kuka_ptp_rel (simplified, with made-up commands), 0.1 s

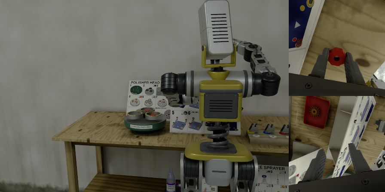R joints 114 0 -91 42 -72 106 -71, 530 -19 363, 1 0 -100, -90 -44 -1, 45. L joints 62 2 -87 101 63 -96 17, 298 -74 40, 0 0 -100, -99 -17 0, 30. Torso joints 450. Base. Camera -1278 110 594, 96 17 -21, 17 -98 -3

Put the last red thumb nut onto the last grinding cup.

R: PTP_REL {A1 0.00, A2 0.04, A3 0.01, A4 0.05, A5 0.00, A6 -0.01, A7 0.02}
L: PTP_REL {A1 -0.06, A2 4.13, A3 1.53, A4 4.02, A5 0.55, A6 -1.07, A7 3.15}
L: GRIP(1.1)
